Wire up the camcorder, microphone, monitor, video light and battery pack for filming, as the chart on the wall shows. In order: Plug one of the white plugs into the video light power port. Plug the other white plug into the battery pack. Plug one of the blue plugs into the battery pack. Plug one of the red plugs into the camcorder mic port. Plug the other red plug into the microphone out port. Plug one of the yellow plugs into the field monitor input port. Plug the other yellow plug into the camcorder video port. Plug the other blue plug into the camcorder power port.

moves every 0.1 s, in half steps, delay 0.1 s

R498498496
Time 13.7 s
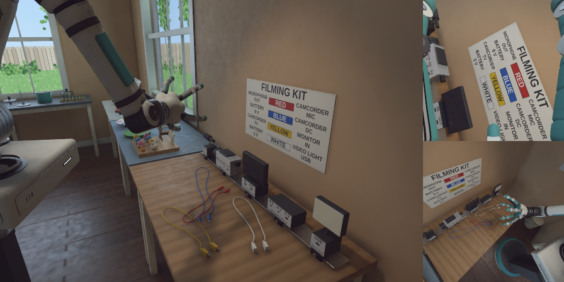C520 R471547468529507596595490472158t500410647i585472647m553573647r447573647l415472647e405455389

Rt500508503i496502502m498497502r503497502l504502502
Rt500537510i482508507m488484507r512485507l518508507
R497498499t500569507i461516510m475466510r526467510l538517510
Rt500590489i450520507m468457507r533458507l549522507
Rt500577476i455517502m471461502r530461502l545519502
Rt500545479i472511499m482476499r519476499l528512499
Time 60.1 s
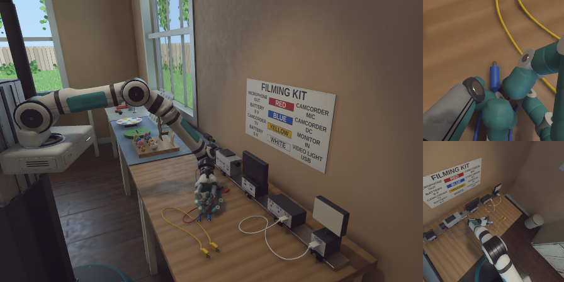C520 R492654469506557418438566542027t500522611i526492608m510515647r516482583l482495647e423541502

R499520492
R498510496
hold
hold
Rm495493499l508502499
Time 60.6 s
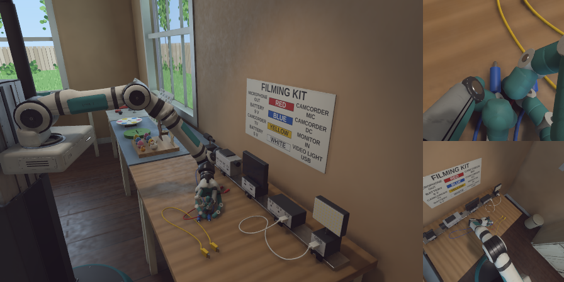C520 R492658468507557418438566542027t500523611i526492608m511514647r516482582l482495647e424544501

R499500498
Rm496495500l507502500
Rl504501500
Rm496498500l506503499
Rm494496499l508504498
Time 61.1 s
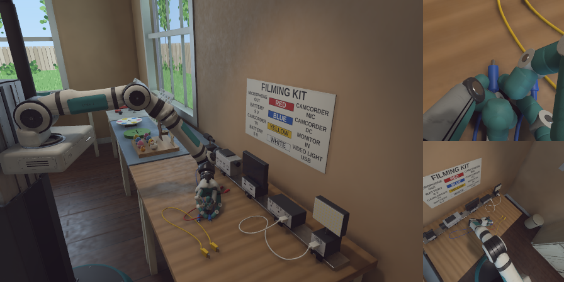C520 R492658468507557418438566542023t500523611i526492608m508509648r516482583l488496648e424545501

Rm492495497l509505497
Rm490494495l509506495
Rm490495494l508506494
Rm490497495l503505496
hold
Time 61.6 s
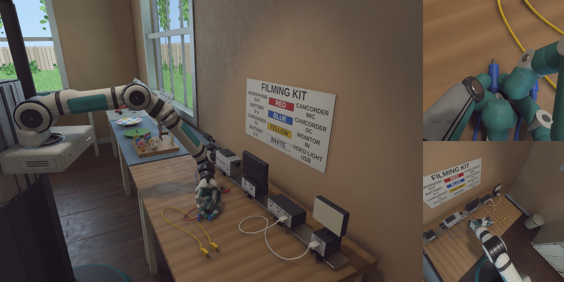C520 R492658468507557418438566542023t500523611i526492608m508509649r516482582l490496648e424545501

hold
Rm503504500l495498500
Rm505506501l492497500
Rm506506501
Rm504505501
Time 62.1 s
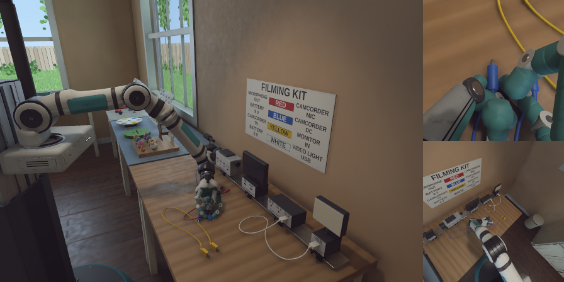C520 R492658468507557418438566542025t500523611i526492608m509512648r516482583l484494647e424545501

Rl500500501
Rm499501500l503502501
Rm498499500l507504499
Rl507505499
Rl505503499
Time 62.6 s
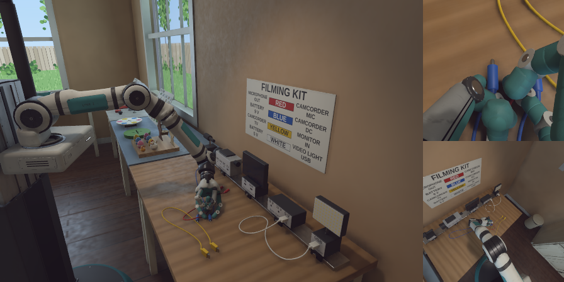C520 R492658468507557418438566542027t500523611i526492608m511513648r516482582l486495648e424545501

Rl499499500
Rl497498500
Rm498500500
Rm499500500
hold
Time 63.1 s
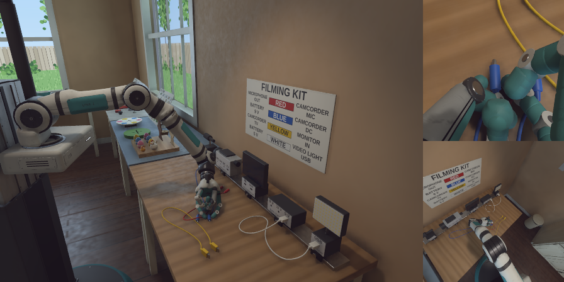C520 R492658468507557418438566542026t500523611i526492608m510513648r516482582l486495647e424545501

R497500499l499499500
R497502499
Rm499501500
Rm498503501l498500501
Rm497504501l497501502
Rm497506501
Rm490498498l507506499
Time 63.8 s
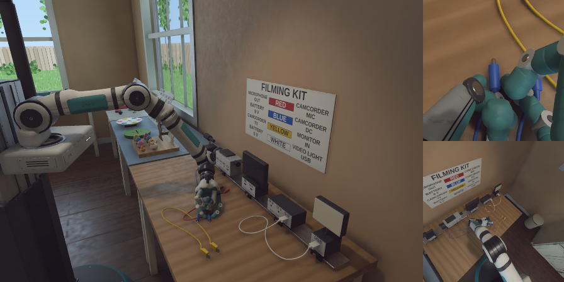C520 R492658468507557418438566542025t500523611i526492608m510511648r516482583l486494648e424545501

Rm488496498l507507499
Rm489497498l507507499
Rm488495496l509508496
Rm487494493l511509492
Rl506508495
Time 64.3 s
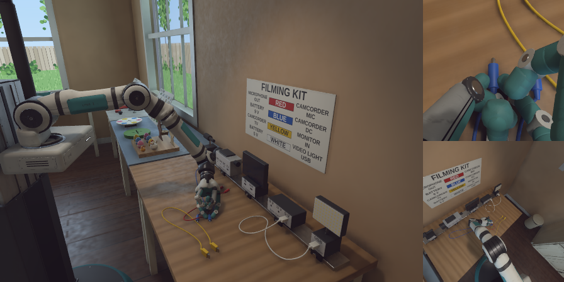C520 R492658468507557418438566542023t500523611i526492608m507510649r516482582l489496650e423545501

Rm489497494l502507497
Rm490499495l501507497
Rm491500496l499507497
Rm491499495l500508497
hold
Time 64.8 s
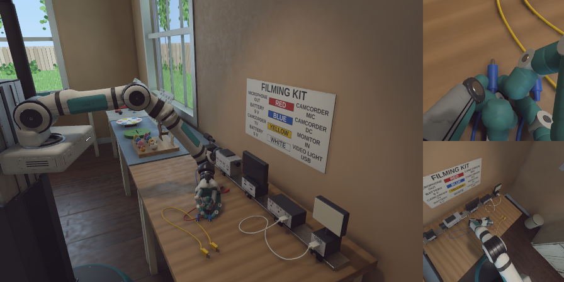C520 R492658468507557418438566542023t500523611i526492608m506510647r516482582l487496648e424545501

hold
R499492498
R499482498
R499472498m502495500l507499498
R497464499m506490500l514496496
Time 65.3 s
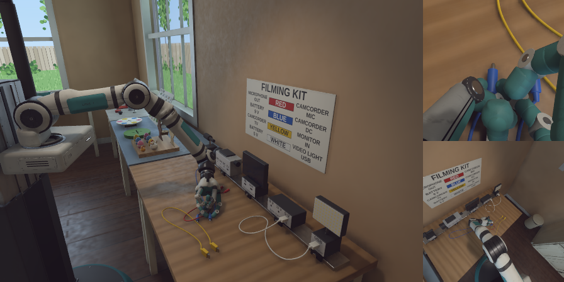C520 R492656468507557418438566542024t500523611i526492608m503513647r516482582l483500649e423543501

R499458498498498501500m507487499l516493495
R500454500496494502500m504487497l516497493
R505460502490480497500m496491495l513502493
R512470502485464495500m488498495l507510494
R518480501483450494500
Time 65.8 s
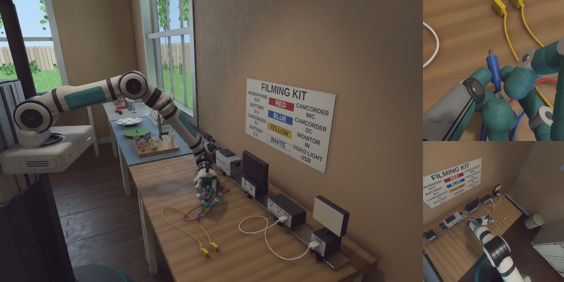C520 R494645469516553417434569531026t500523611i526492608m515502648r516482582l496489646e421534502

R523486504483438496500
R524490505490434496500m489504497l493508501
R526490505495434498500m487505496l490511501
R528492504500436500500m486503495l490511500
R528494504507440501500m490497494l497509498
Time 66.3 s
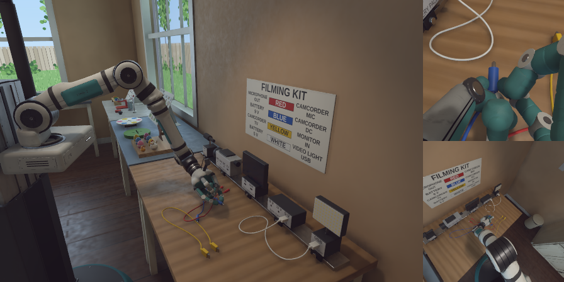C520 R502642471562544435432572483025t500523610i526492608m503514647r516482582l484500648e419524500

R529494503510444503500m496489494l507503496
R531494502510444504500m503483494l514499495
R531494502511446506500
R531494502509448507500
R534494504505450507500
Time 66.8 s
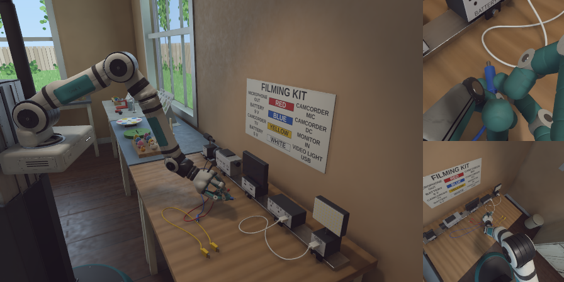C520 R511641474583551478445572457020t500523611i526492608m507502643r516482582l484500648e418516485

R536496505501452508500
R543502506497458510500
R551512509495464509500
R557522513495476504500
R560530515498488501500
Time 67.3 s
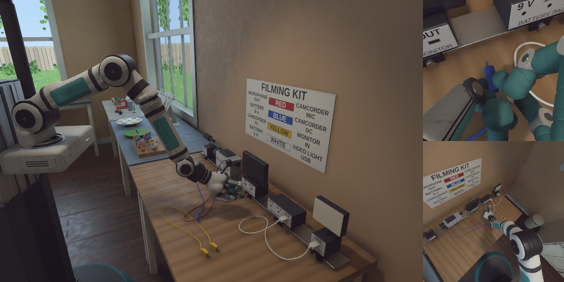C520 R524643477581557509460567437021t500523610i526492608m508500643r516482582l485500648e419518474

R562530516
R562524514
R563516511500500500500
R562512509
R552508507
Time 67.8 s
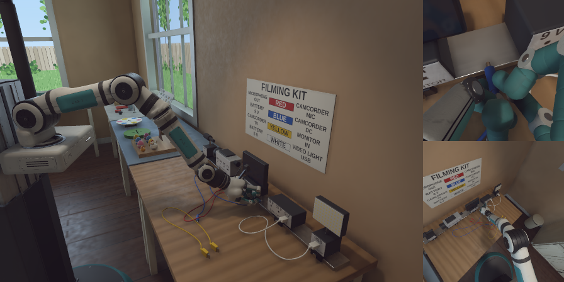C520 R541650481581558511462566435021t500523611i526492608m508500643r516482582l485501647e425534475

R536504503
R518500501m501509505
hold
hold
hold
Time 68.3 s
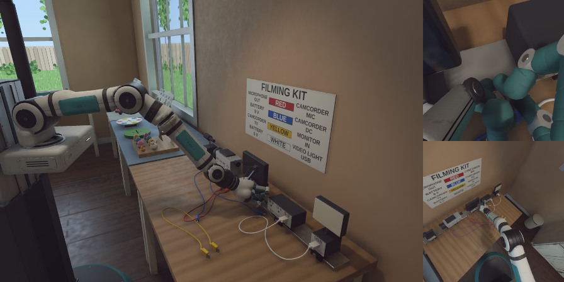C520 R548652482581558511462566436021t500523610i526492608m506506645r516482582l492502644e426542476

hold
R488496498
R477492496
R465488495500504500500
R461486494500510500500
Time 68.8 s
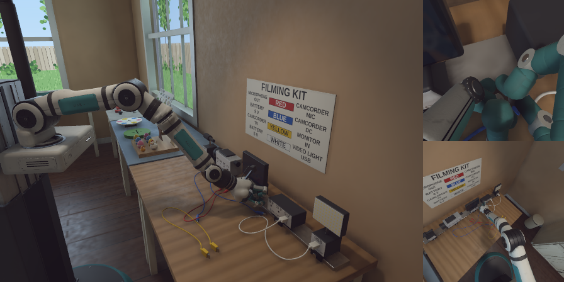C520 R545651482581558511461566436022t500523611i526492608m506508646r516482582l492502644e426539476

R464488495502518499500
R472492496502524499500
R478494498499528498500
R480492499499530498500
R480492498500532500500
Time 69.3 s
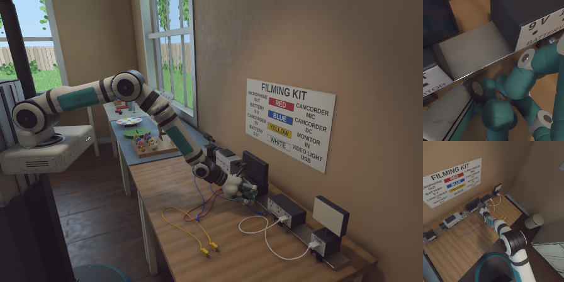C520 R537649481582557495450567445022t500523610i526492608m506508646r516482582l492502644e424532480

R480494499498532501500
R478494498498536501500
R478492498498536501500
R480494499500530500500
R484494498500522500500
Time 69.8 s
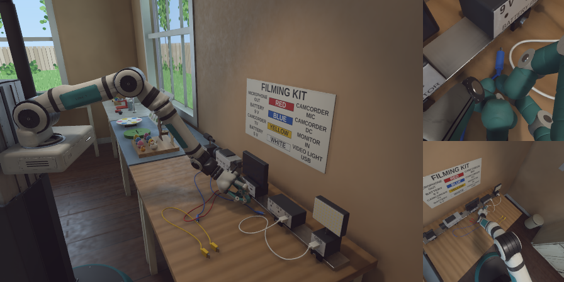C520 R531647480576557470435566463022t500523610i526492608m506508646r516482582l492502644e423530489

R490496497500514500500
hold
hold
hold
Rm505507501l492493502
hold
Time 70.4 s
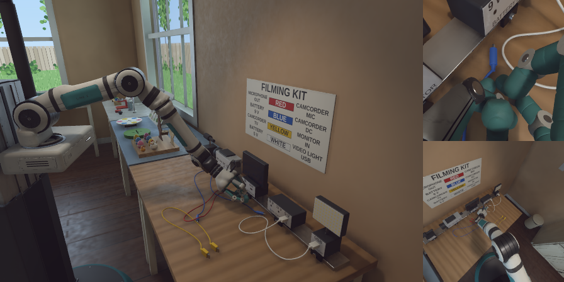C520 R530647480573557463432566468023t500523611i526492608m506508646r516482582l492502644e422530492

Rm504506500l491494502
hold
hold
hold
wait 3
R509506494
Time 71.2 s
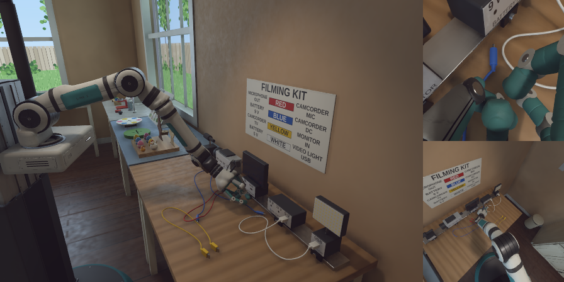C520 R530647480573557463432566468028t500523610i526492608m511515646r516482582l483495646e422530492

R521516487
R531528481
R537534479
R527534482
R515528490
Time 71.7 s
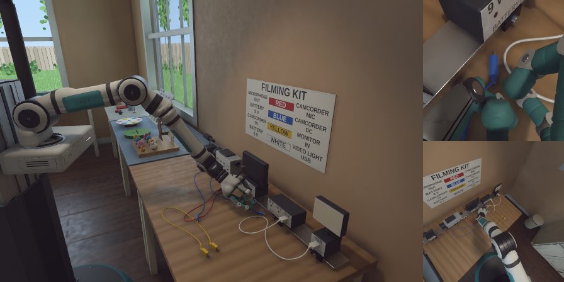C520 R537653477573557463432566468028t500523610i526492608m511515646r516482582l483495646e425539490

R510518494
R510508494
R512502493
R510500492
R504500494500500500500
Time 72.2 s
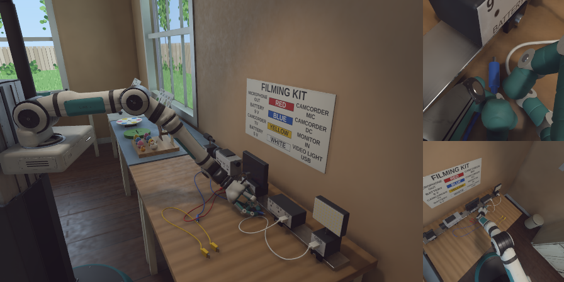C520 R541658475573557463432566468028t500523610i526492608m511515646r516482582l483495646e426547489

Rl499500501
R499498498m500501501
Rl498500502
Rm494494500l508503499
Rl508503499
Rm494494499l508503499
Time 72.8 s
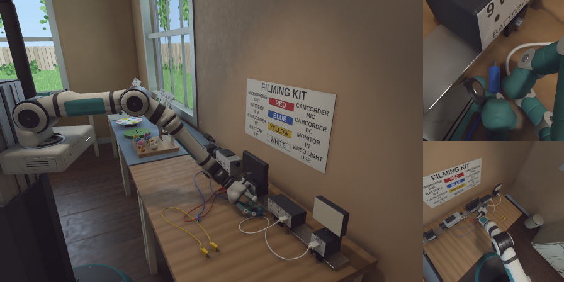C520 R542658474573557463432566468026t500523610i526492608m509512647r516482582l486495647e426547488

Rm494494499l507503499
Rm494494499l508503499
Rm492493497l509504498
Rm491492494l510506495
Rm492496495l509507494
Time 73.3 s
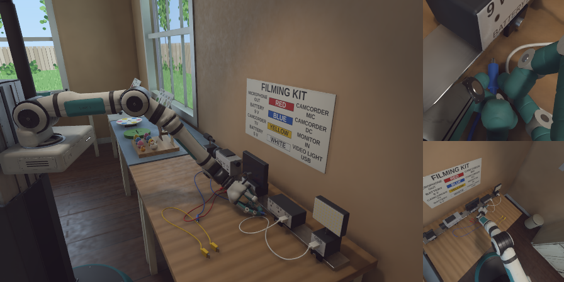C520 R542658474573557463432566468023t500523611i526492608m508509649r516482581l489495650e426547488

Rm494500497l504507496
Rm495503498l499507497
hold
hold
Rm497495496l505500497
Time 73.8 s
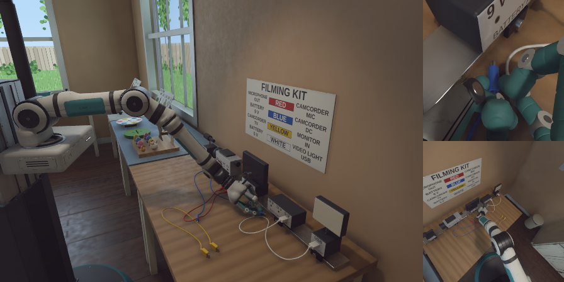C520 R542658474573557463432566468025t500523610i526492608m507511648r516482582l487497648e426547488

Rm497492495l508499496
R497496497m496489493l511499495
R497484499m494489493l512501494
R497474499500496500500m491490493l512505494
R496472502500488500500m487493494l510509494
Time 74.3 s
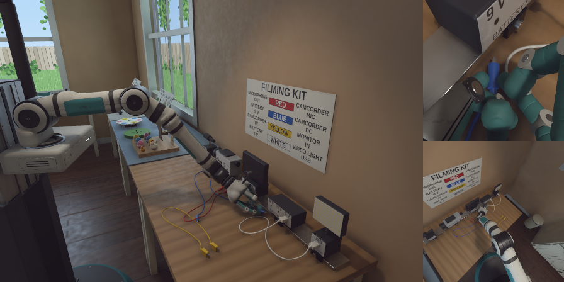C520 R542656474574557464432566468023t500523610i526492608m510506646r516482582l491492647e426546488

R495476504500480500500
R492484507500472500500
R489492509500466500500
R489494509500464500500
R491494510502464499500
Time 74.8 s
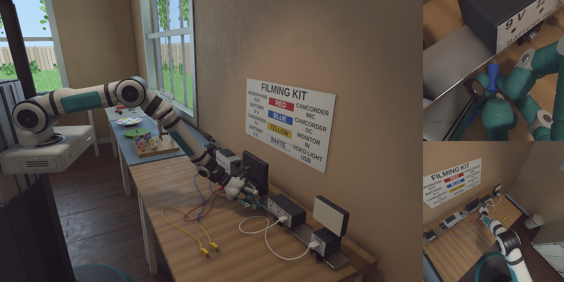C520 R540652477580557482442566452023t500523610i526492608m507508647r516482582l490494648e425538484

R491492510502464499500
R491494510500466500500
R497494510500466500500
R511498511501472502500
R532500509501486502500
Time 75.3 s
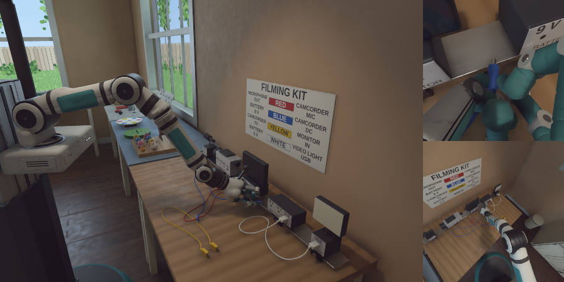C520 R539651481582557508460566436023t500523610i526492608m507508647r516482582l490494648e425534477

R542500507502494499500
R537502506
R525500503
hold
hold
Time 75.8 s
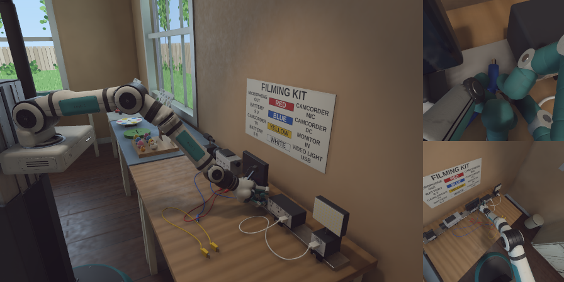C520 R548652483581557512462566435023t500523610i526492608m507508647r516482582l490494648e426542476

hold
hold
R492502497499496503500
R485506495500494504500
R483508496499494503500
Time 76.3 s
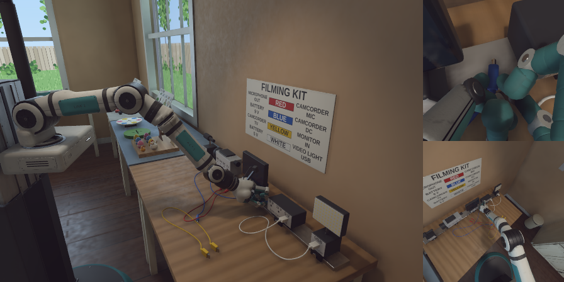C520 R547652482580559513463565434023t500523610i526492608m507508647r516482582l490494648e426542476

R488510496
R492506497
R497502499
hold
R497498499
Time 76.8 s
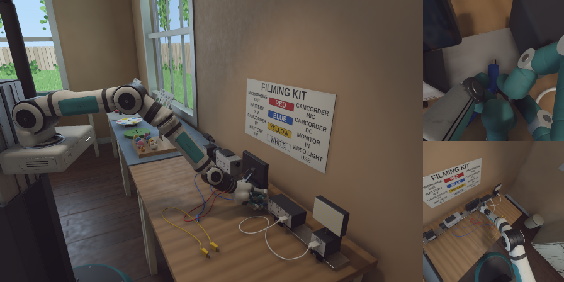C520 R545654482579559514464565433023t500523610i526492608m507508647r516482581l490494648e426542475

Rm505507501l495498500
Rl492497501
hold
Rm504505500l494499500
Rm501501499l499501499
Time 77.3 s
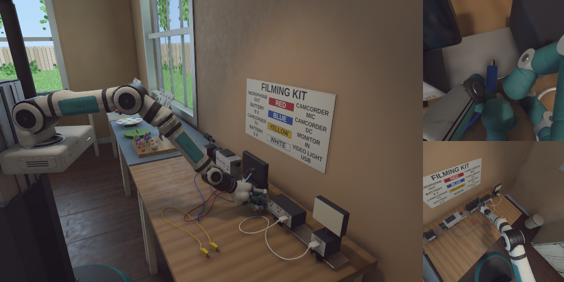C520 R545654482579559514464565433028t500523610i526492608m512514648r516482582l483492648e426542475

Rm499500499l500503499
Rm498499500l502503499
Rl502503500
Rl503503500
hold
Rl501501501
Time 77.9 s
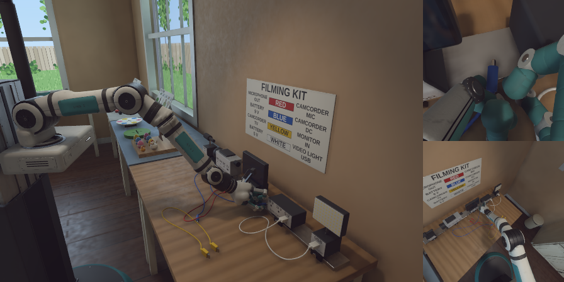C520 R545654482579559514464565433028t500523610i526492608m511515648r516482582l485495647e426542475

Rl499499501
Rl497498501
Rl495497500
Rl493497500
Rl493497500
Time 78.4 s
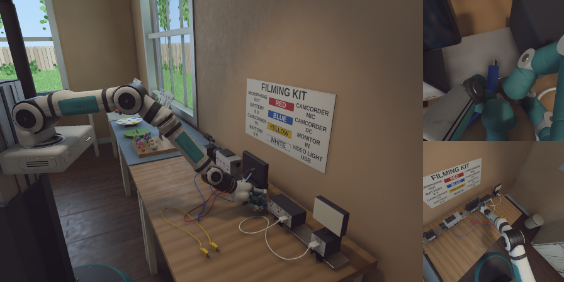C520 R545654482579559514464565433028t500523610i526492608m511514648r516482582l484493647e426542475

Rm495494499l506504500
Rl507506500
hold
Rl503504499
Rm498497499
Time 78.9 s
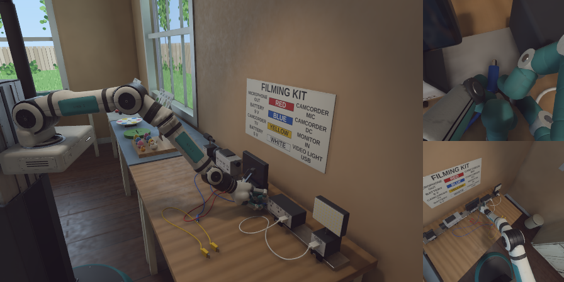C520 R545654482579559514464565433024t500523610i526492608m507510647r516482582l487495648e426542475

Rm497495498
Rm496493497
Rm495493496
Rm494494495
Rm493495495
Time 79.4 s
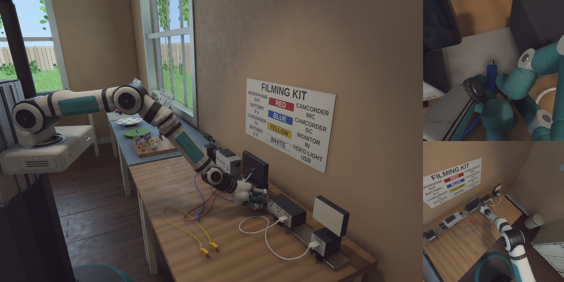C520 R545654482579559514464565433022t500523610i526492608m507507647r516482582l486495648e426542475

hold
hold
hold
R501496502500498500500
R503494501500496500500
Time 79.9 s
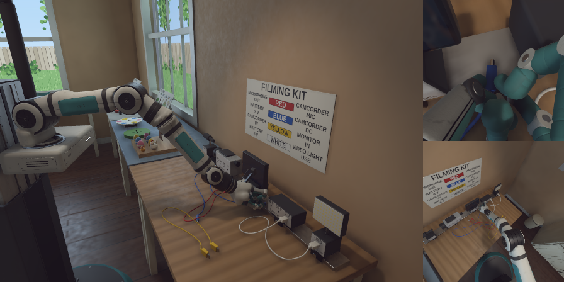C520 R545654482579559514464565433021t500523610i526492608m506506646r516482582l486495648e426542475

R503496501
R502500499500498500500
hold
hold
hold
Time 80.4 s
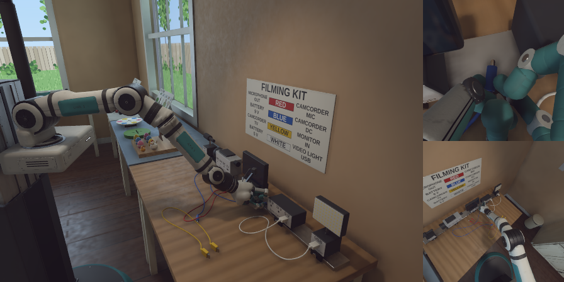C520 R546654483579559516465565432021t500523610i526492608m505506646r516481581l485494649e426543474

Rm505507501l492499500
hold
Rl491500500
Rm505507500l491501499
Rm503504499l493502499
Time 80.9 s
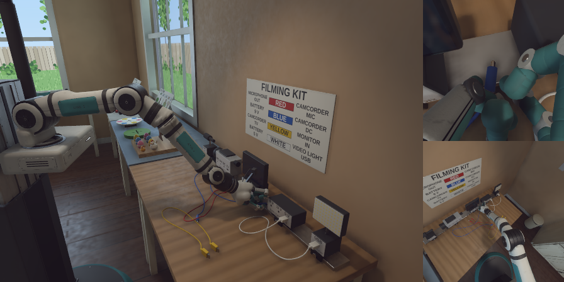C520 R546654482579559516465565432026t500523610i526492608m509512646r516482582l481493647e426543474

Rm501502499l496503499
Rl499503501
Rm500499500l505504501
Rm500499500l508504500
Rl508503500
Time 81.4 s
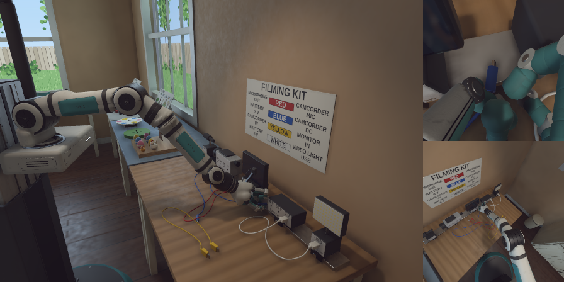C520 R546654483579559516465565432028t500523610i526492608m511515645r516481581l482495646e426543474

Rl507501500
Rl501498502
Rl497497501
Rl495498501
Rm500500501l495499500
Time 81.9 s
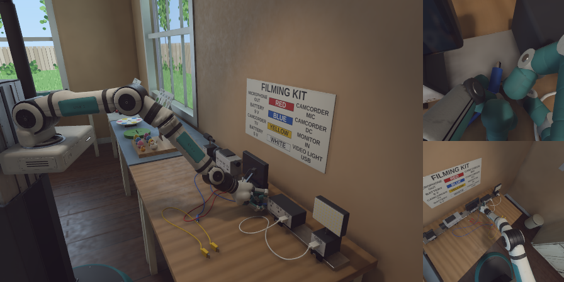C520 R546654483579559516465565432028t500523610i526492608m511514645r516482582l487495647e426543474

hold
hold
hold
Rm501502500l497499500
hold
